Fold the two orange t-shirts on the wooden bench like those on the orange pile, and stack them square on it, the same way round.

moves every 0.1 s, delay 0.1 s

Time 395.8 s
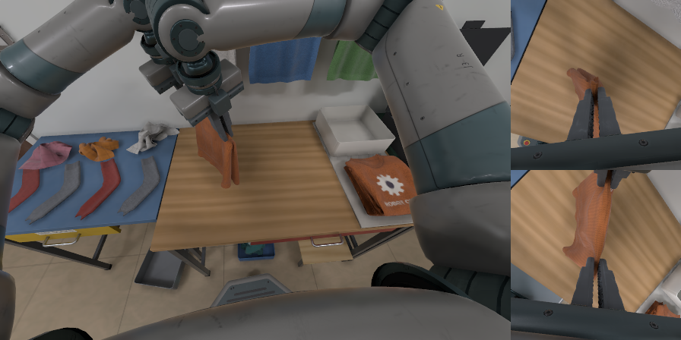C552 R484581342506595529570475567008e560518347 L460581367513597522570475567008e382547315

R517487505503484497500 L503488490503484498500
R516488505503484497500 L504489491502484498500
R516489506503484497500 L504489491502484498500e501490500
R515489506503485498500 L505489491503485498500e499483498
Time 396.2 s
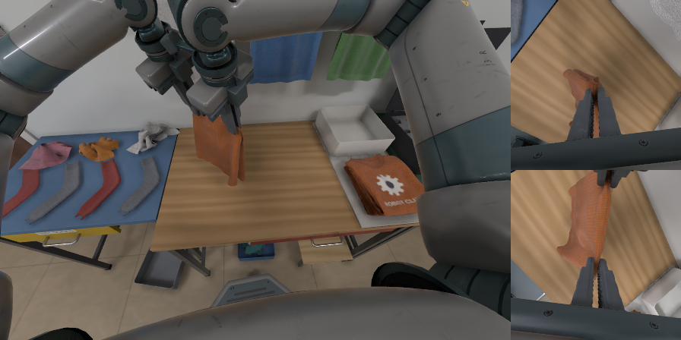C552 R489577344503594533554470578008e567517347 L461577364511595528555471578008e382545314

R515489506503485498500 L505489491503485498500e499478497
R514489506503485498500 L505489490503485498500e501479498
R513490506504485498500 L506490490503485498500e503485500
R513491507504486499500 L506491491503485499500
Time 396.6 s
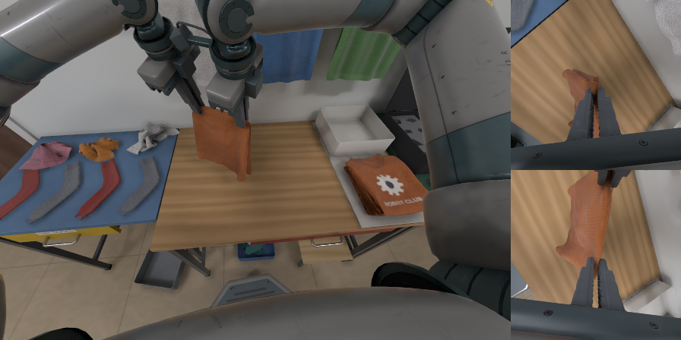C552 R494573347499593537539466586007e575516346 L462574361508594533539466586008e381538313

R512492507503486499500 L506492491503486499500
R512492507503486499500 L507492492503486499500e507484502
R511492507503486499500 L507492491503487499500e506476499
R511493506504487499500 L507493491503487499500e508477500
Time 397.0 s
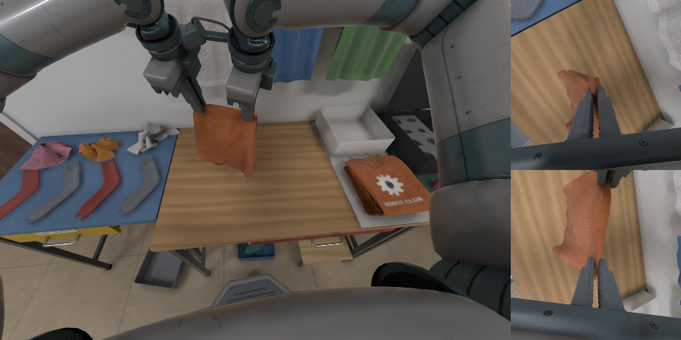C552 R497571350493591540523463590007e583518344 L464572358503593538524463590008e383532314

R510494506503488499500 L507493491503487500500e509483502
R509494506503488499500 L507494492503487500500e512483503
R509495507503488500500 L507495493503488500500e510477500
R509495507503488500500 L506495493503489500500e510479500
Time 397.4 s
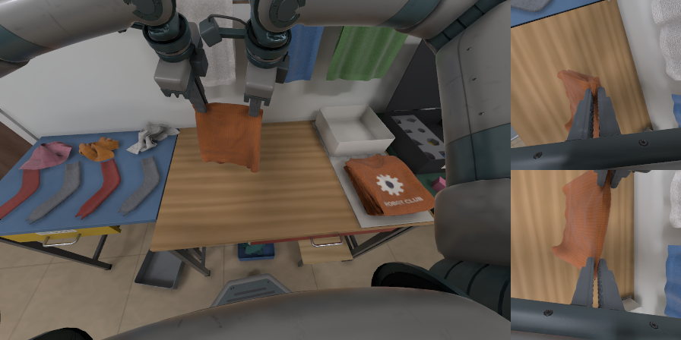C552 R501569352488590542510459591007e590519343 L467570356497591541510459591008e387525314

R508496506503489500500 L507495493503489499500e511483501
R507496505503490500500 L507496493503489500500e512487503
R506497505503490500500 L506497494502490500500e512485502
R506497505503491500500 L506497494502491500500e512482500
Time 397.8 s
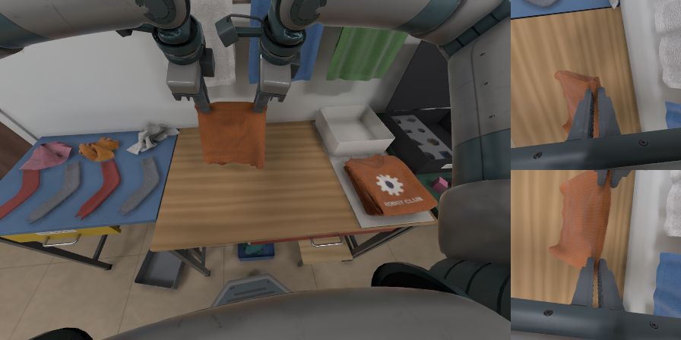C552 R504568355482588543497456590007e597522341 L469569354492590544497456590008e391519315

R506497505503491500500 L506497494502491500500e512483500
R505498504502492500500 L505498494502492500500e512487501
R504498504502493500500 L505498495502492500500
R502499503501495500500
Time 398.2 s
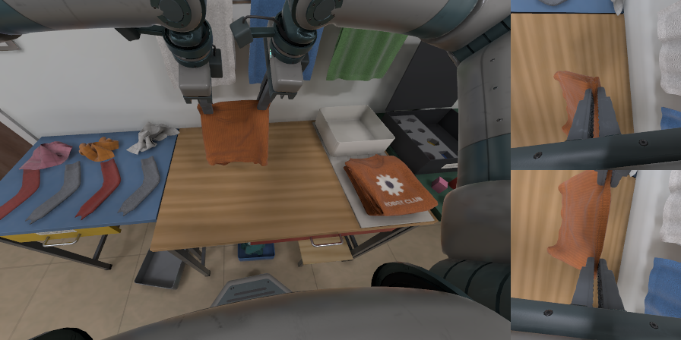C552 R505568357477587543489454588007e602524340 L471568353487588545488454588008e395513315

L501499498
hold
hold
hold
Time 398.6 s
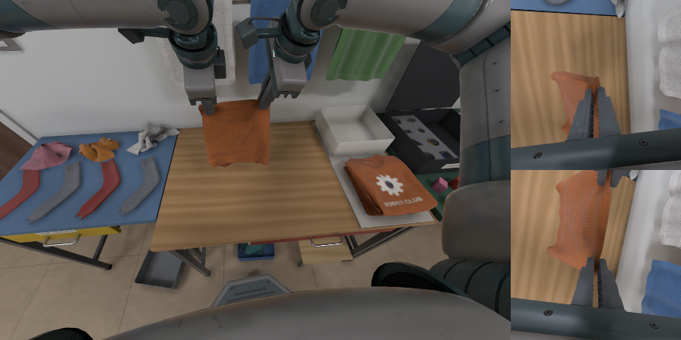C552 R505568358477587543487453588007e603525339 L471568352487588545487454588008e396513315

hold
R500499498
hold
R499498497
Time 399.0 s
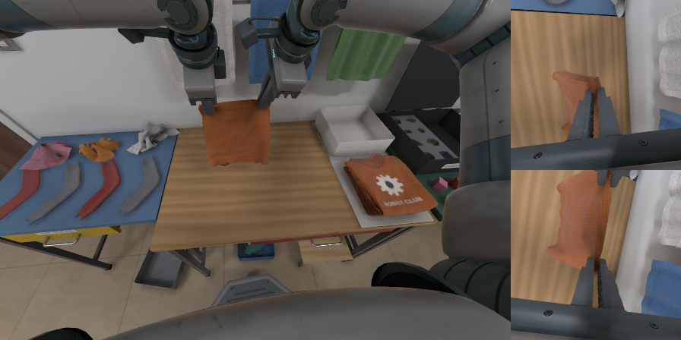C552 R505568357477587543487453588007e603525339 L471568352487588545487454588008e396513315

R499498498
hold
hold
hold
hold
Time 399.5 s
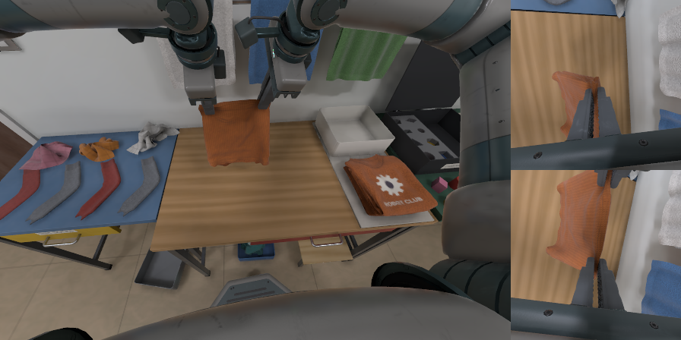C552 R505568357477587543487453588007e603524339 L471568352487588545487454588008e396513315

hold
hold
B499499500
B497495500
B494489500
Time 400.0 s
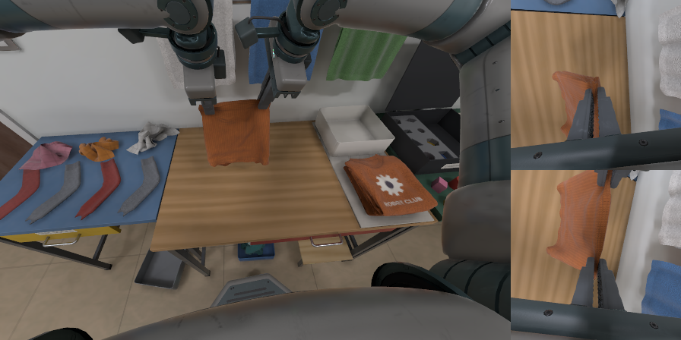C552 R505568357477587543487454588007e603524339 L472568352487589545487454588008e396513315

B490482500
B486475500
B482468500
R503499498 B479462500
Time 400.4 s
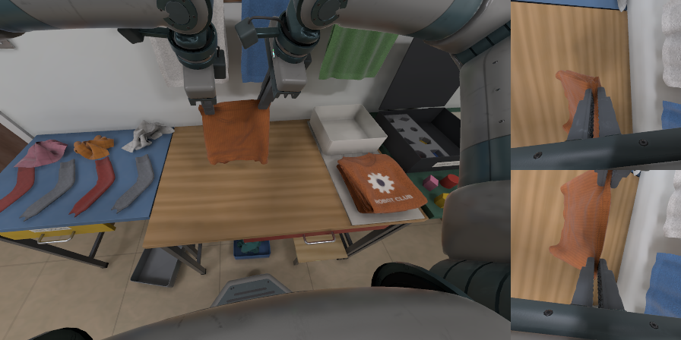C552 R505568357477587543487453588007e604524339 L472568352487588545487454588008e397513315

B476456500
B473452500
B470447501
B468444501
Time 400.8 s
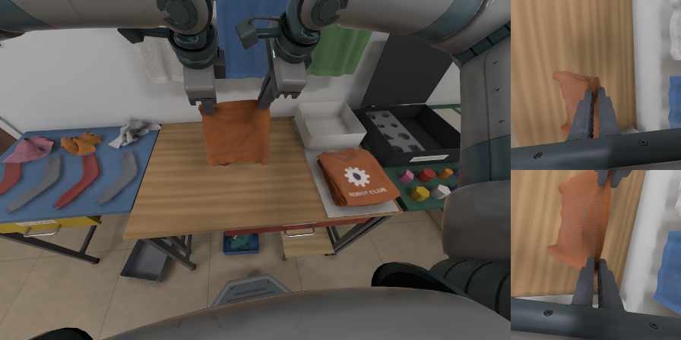C552 R505568357477587543487454588007e603524339 L471568352487588545487454588008e396513315

B467440500
B465438500
B464435500
B463434500
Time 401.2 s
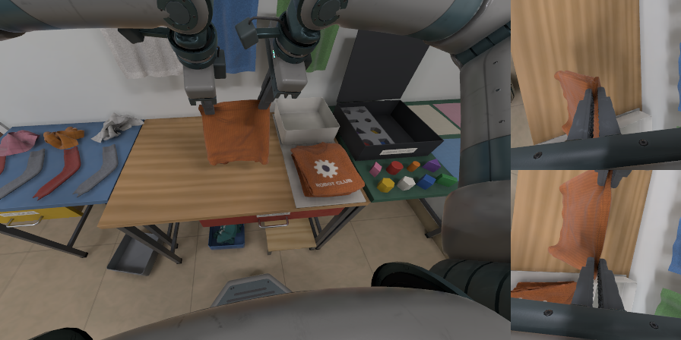C552 R505568357477587543487453588007e603524339 L471568352487588545487454588008e396513315

B463434500
B463434500
B464435500
B465437500
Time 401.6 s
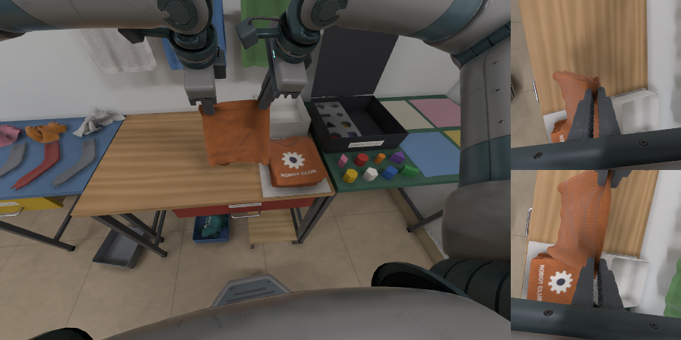C552 R505568357477587543487453588007e603524340 L471568353487588545487454588008e396513315

B466440500
B468443500
B470447500
B473451501
